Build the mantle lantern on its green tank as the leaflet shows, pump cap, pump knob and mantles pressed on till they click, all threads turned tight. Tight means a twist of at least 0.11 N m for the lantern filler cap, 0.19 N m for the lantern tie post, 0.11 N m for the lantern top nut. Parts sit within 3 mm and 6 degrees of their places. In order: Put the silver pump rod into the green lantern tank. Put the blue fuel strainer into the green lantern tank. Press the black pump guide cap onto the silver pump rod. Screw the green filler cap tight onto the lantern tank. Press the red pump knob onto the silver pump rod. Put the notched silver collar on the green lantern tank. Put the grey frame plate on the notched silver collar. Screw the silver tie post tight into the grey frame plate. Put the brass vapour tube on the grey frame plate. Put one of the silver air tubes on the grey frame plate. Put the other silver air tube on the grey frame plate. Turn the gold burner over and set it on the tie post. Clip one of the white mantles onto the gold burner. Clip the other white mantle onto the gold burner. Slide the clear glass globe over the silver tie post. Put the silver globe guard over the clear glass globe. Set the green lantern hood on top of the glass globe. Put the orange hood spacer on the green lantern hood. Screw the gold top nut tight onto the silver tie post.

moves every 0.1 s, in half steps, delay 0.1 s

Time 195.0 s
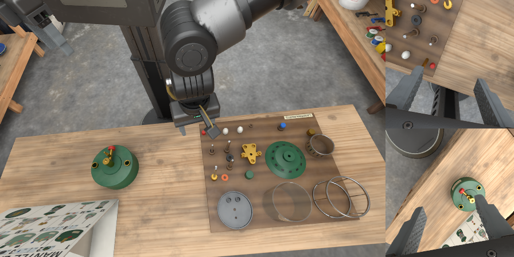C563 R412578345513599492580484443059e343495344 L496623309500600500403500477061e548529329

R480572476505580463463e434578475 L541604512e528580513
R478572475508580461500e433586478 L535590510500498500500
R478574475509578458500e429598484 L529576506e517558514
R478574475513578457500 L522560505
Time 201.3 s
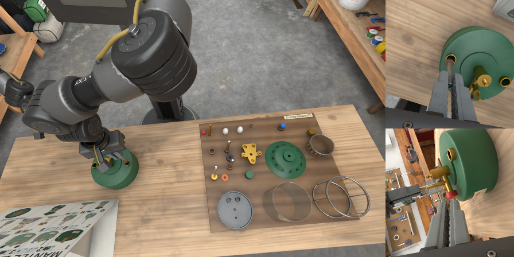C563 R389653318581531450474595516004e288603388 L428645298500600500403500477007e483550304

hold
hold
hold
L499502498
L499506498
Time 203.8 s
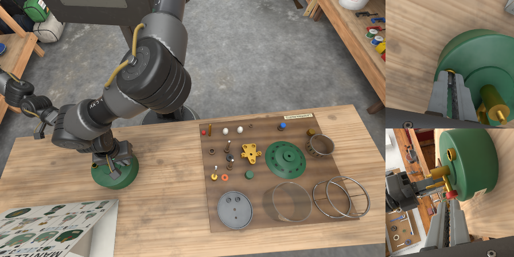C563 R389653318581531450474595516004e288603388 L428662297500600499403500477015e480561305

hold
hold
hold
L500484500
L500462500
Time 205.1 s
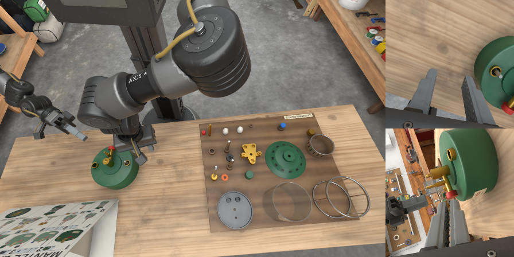C563 R389653318581531450474595516004e288603388 L453647304499600500403499476035e508551306

L631516537502498499500
L633516536
L635516535500498500500e620500570
L635516535499498498500e618502580
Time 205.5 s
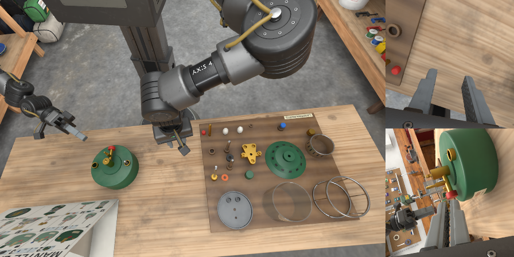C563 R389653318581531450474595516004e288603388 L480650311499600500403499475035e534552316

L632516534e612504590
L632516534e605506599
L630516535500498500500e598500607
L633514536
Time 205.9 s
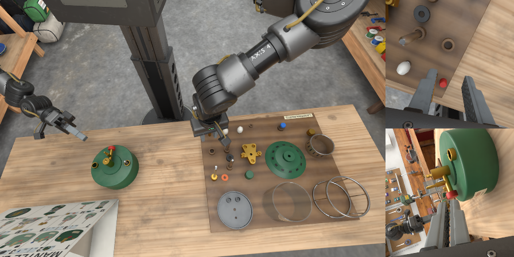C563 R389653318581531450474595516004e288603388 L507654318500600500403500474035e557552334

L633514536500498500500
L632516534
L632516534
L634514533499498498500
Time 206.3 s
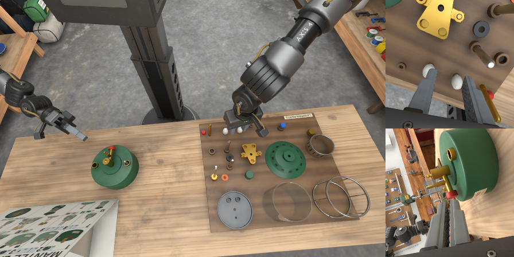C563 R389653318581531450474595516004e288603388 L534657325499600500404499473035e573553358

L630514533
L625514533500498500500
L617512530
L603512528
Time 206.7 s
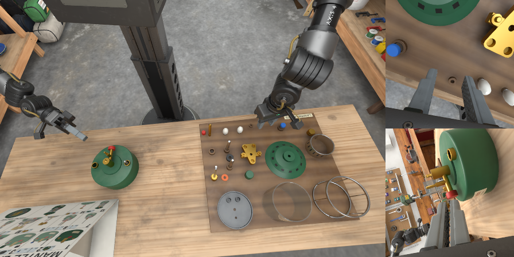C563 R389653318581531450474595516004e288603388 L561660331499600500404499472035e580553377

L583510521
L562506515
L542502509499498498500
hold
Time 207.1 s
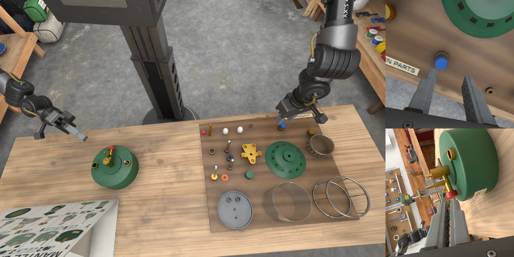C563 R389653318581531450474595516004e288603388 L579662336499600500404499472035e581553384

hold
hold
L498518501
L498536501
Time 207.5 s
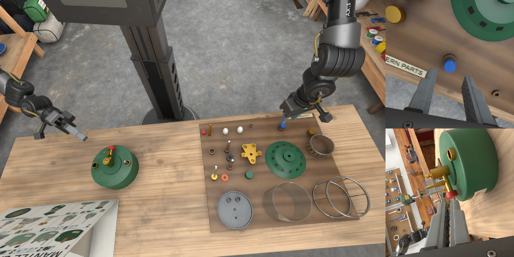C563 R389653318581531450474595516004e288603388 L581662337500600500404499471035e581553384

L500544500502500499500
L499542498
L500534500
L499526503
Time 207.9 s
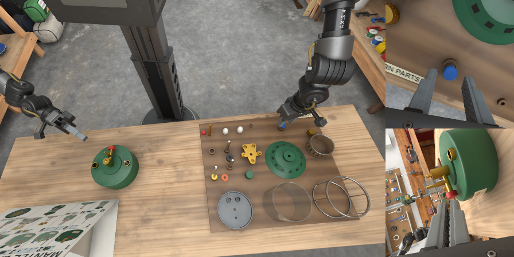C563 R389653318581531450474595516004e288603388 L581670337500600500404500471035e580554378

hold
L500504500
hold
hold
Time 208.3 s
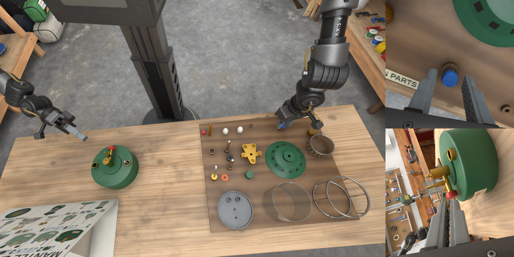C563 R389653318581531450474595516004e288603388 L581674337500600500404500471035e579555376

hold
L498500501500502500465
hold
hold
hold
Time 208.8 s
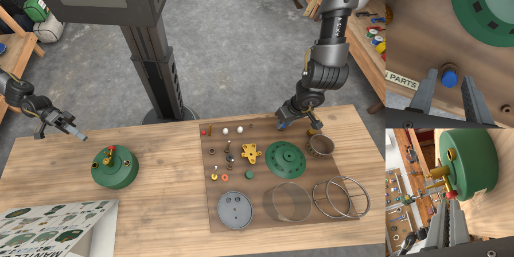C563 R389653318581531450474595516004e288603388 L581674337500600500404500472026e579555375

hold
hold
L500492500
L500478500
L488468497
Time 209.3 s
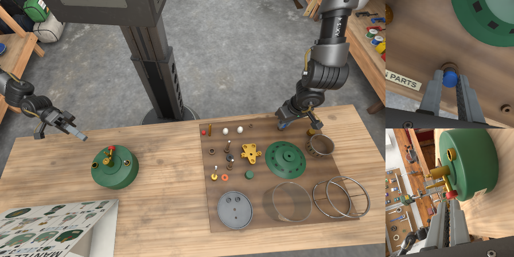C563 R389653318581531450474595516004e288603388 L581673337500600500404500472019e579555376

L465466492500498500500
L432468485
L402470479
L380472474
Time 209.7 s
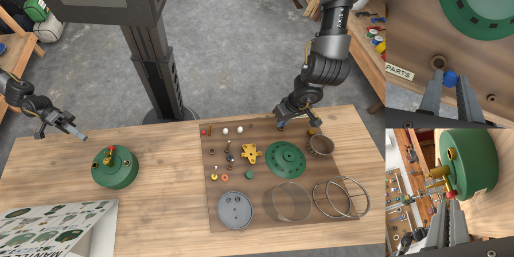C563 R389653318581531450474595516004e288603388 L574667335500600500404500471019e580554379

L369474470
L367474469500498500500
L366474471
L366472471
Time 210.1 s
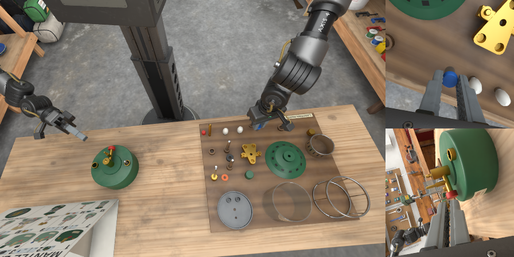C563 R389653318581531450474595516004e288603388 L549661329500600500404500470019e577555369

L365472470
L365472470
L365472470501498502500e423500386
L365472470
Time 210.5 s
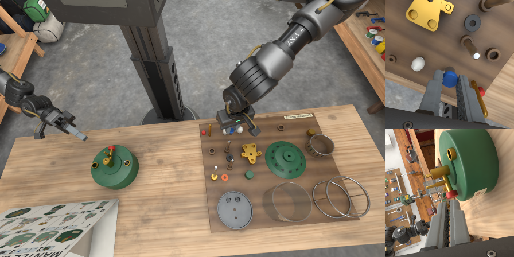C563 R389653318581531450474595516004e288603388 L522656323500600500405500470019e568556349

L365472470
L368474472502498499500
L366472471e382488402
L365472470e372468409
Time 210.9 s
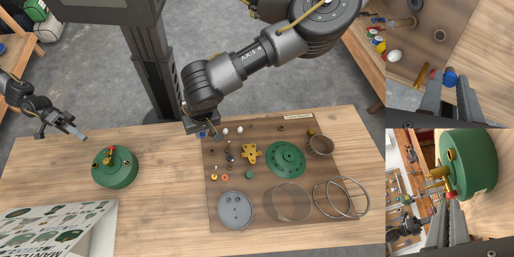C563 R389653318581531450474595516004e288603388 L495650317500600500405500469019e549556327

L365472470e367464422
L366470471e368472437
L364470472498498501500e369476450
L366472471e368464462
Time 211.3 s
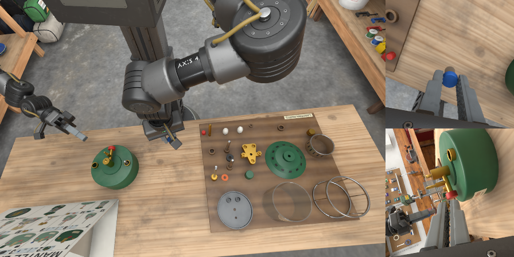C563 R389653318581531450474595516004e288603388 L467644311500600501405501468019e522550311

L368472471e368462472
L368472471e373474483
L368470471501498502500e374478494
L366472471e376486502
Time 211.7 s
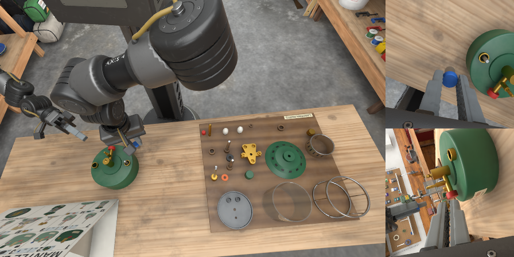C563 R389653318581531450474595516004e288603388 L440638305500600500405500468019e495544304

L365470470e371486511
L368484472e369480521
L373498473498498501500e367486531
L397530477
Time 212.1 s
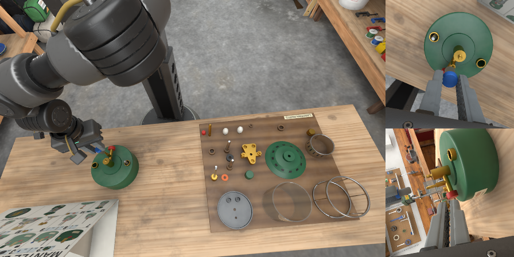C563 R389653318581531450474595516004e288602388 L413633299500600501406500467019e469540306

L433562484
L470582492
L494582496
L504566498
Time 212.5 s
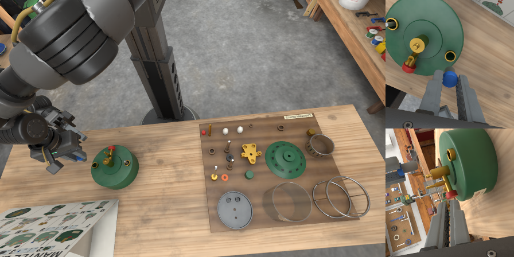C563 R388653318581531450474595516004e288603388 L397643296500600501406500466019e451548311

L504550500
L503532501
L500514500
hold
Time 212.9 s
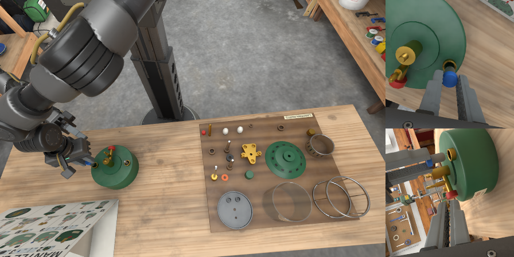C563 R389653318581531450474595516004e288603388 L397654296500600500406500466019e449556312

hold
hold
hold
L503504501
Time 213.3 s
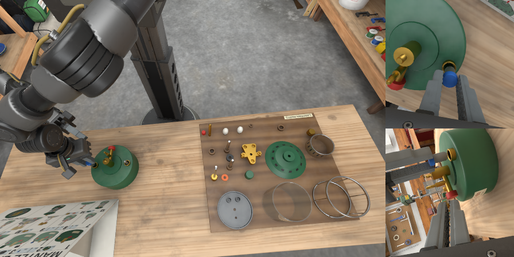C563 R389653318581531450474595516004e288603388 L397655296500600500406500466019e449556312

L503506501
L503508501
L502508499
L500510500
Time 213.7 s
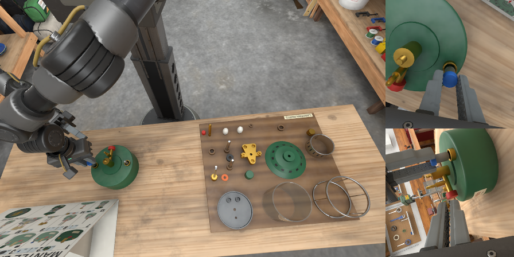C563 R389653318581531450474595516004e288603388 L398656296500600500406500466019e449557312

L500510500
L500516500
L500522500
L501526502
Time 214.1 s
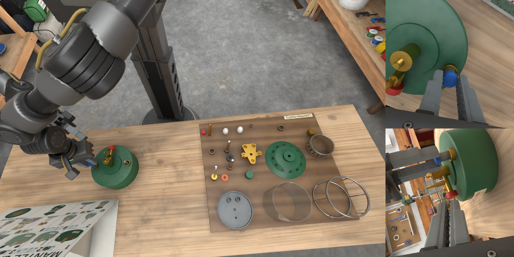C563 R389653318581531450474595516004e288603388 L398658296500600500406500466019e449558313

L500522500
L500512500
hold
L501502502
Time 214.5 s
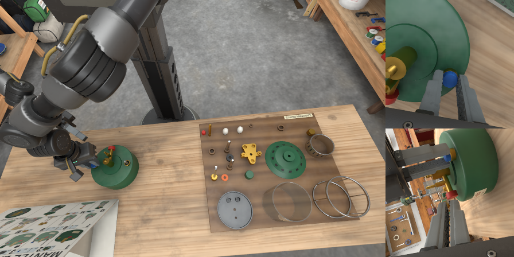C563 R389653318581531450474595516004e288603388 L398662295500600500406500466019e448561314

hold
hold
L500502500502500499513
hold
L500502500500500500500
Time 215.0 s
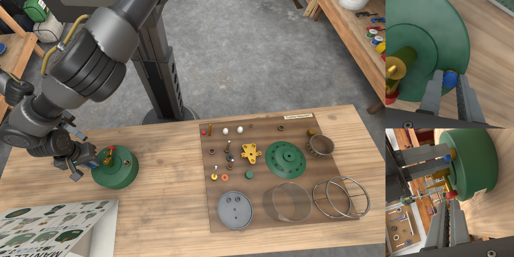C563 R389653318581531450474595516004e288603388 L398662296500600501406500466019e448562314

hold
hold
hold
R509498496 L501486502
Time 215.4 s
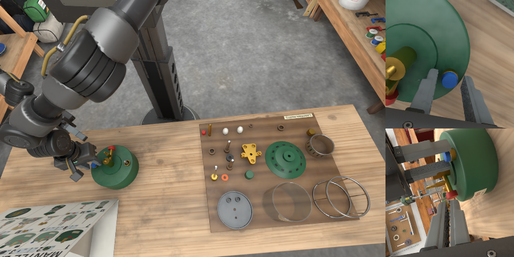C563 R389653318581531450474595516004e288603388 L398663296500600500406500466032e448562314

R523494487 L501462502
R538500478 L506436499
R550518470 L520414500
R551528468 L552420503
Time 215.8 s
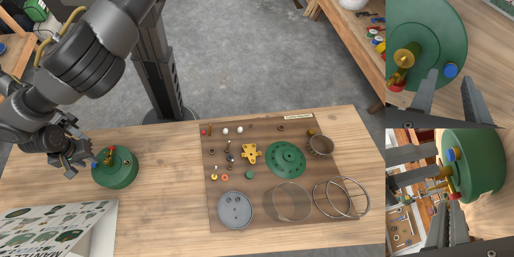C563 R394654315581531450474595516004e291604385 L398654296500600500406500466032e450557312

R543526474 L593448506
R528518485501502502500 L624484507
L636510508
R504502498 L636522508
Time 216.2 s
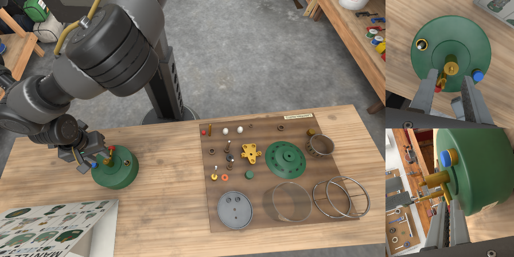C563 R401658311581531450474595516004e299610380 L417645297500600500406499466032e468548306

L634526509e624508492
L632526510e620504498
L632528510e618506507
L634526509e617506515
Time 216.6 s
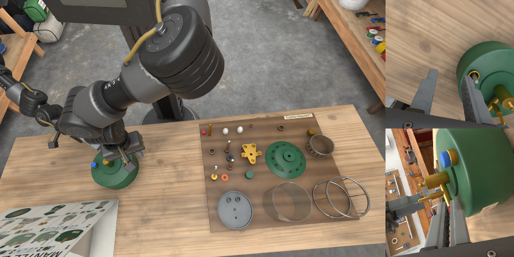C563 R401658310581531450473595516004e299610380 L444650298500600500406500466032e493549304

L636526508
L634526509
L632526510
L631524508
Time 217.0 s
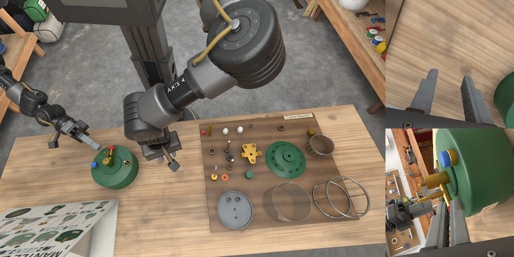C563 R402658310581531450473595516004e299610380 L471656300500600500406500466032e518551309

L631526508e613520558
L631526508e607524565
L627524508e594516565
L615522506e579508561
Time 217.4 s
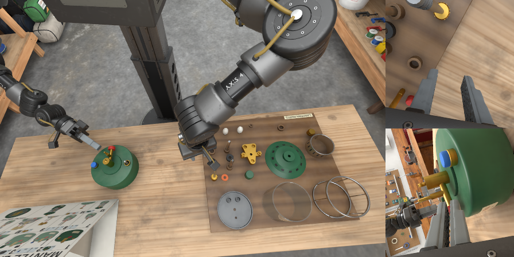C563 R401658310581531450473595516004e299610380 L498661301500600500406500466032e540555320

L599520505e566514558
L575522505
L547530502
L522528501
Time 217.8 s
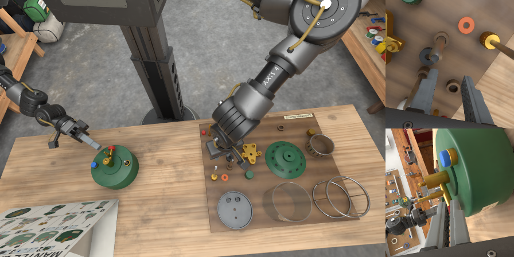C563 R402658311581531450473595516004e299610380 L517666303500600500406500466032e554557332

hold
hold
hold
hold
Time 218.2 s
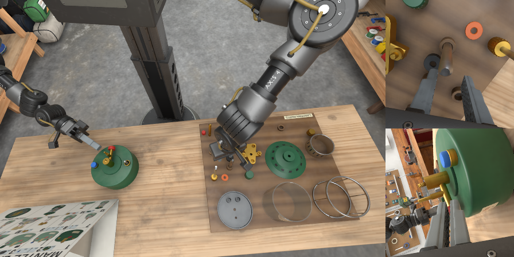C563 R401658310581531450473595516004e299610380 L518668303500600500406500466032e555559333

L500500500498498501540
L500500500498498501540
L500500500500500500540
L498500501500500500540
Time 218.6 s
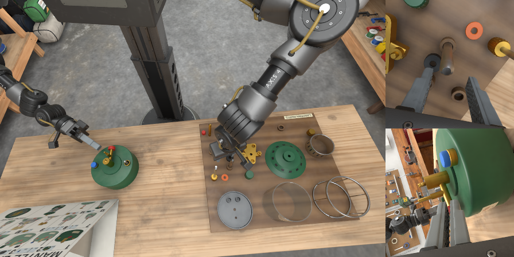C563 R401658310581531450473595516004e299610380 L518668303499600500406499465052e555559333

L498500501500500500531
L500500500
hold
hold
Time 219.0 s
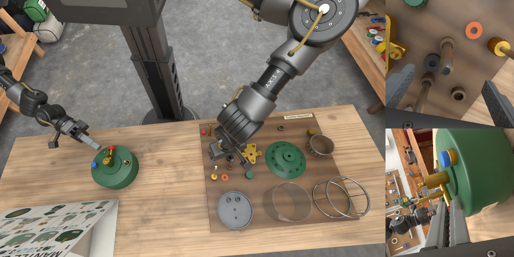C563 R401658310581531450473595516004e299610380 L518668303500600500406499465091e555559333

L500502500
L498516501
L498532501
L501542502
L500542500
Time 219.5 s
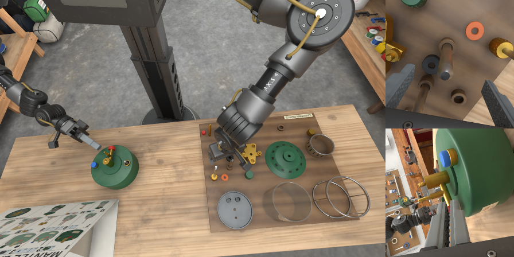C563 R401658311581531450473595516004e299610380 L518672303500600500406500465091e554561332

L500534500
L500524500
L500512500
hold
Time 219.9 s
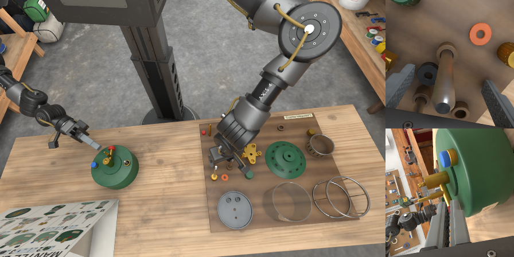C563 R402658310581531450473595516004e299610380 L518679303499600500406500465091e552565331

hold
hold
L500498500499500498460
L500498500499500498460
L500500500500500500460
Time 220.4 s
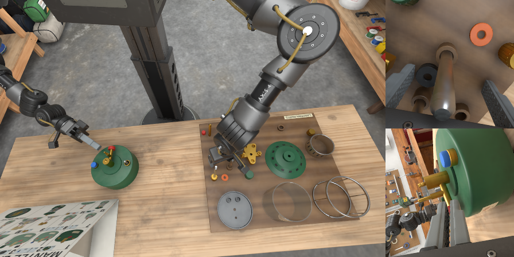C563 R401658310581531450473595516004e299610380 L518679303500600500406500465087e552566331

L500500500500500500460
L500500500500500500460
L500500500500500500460
L500500500500500500471
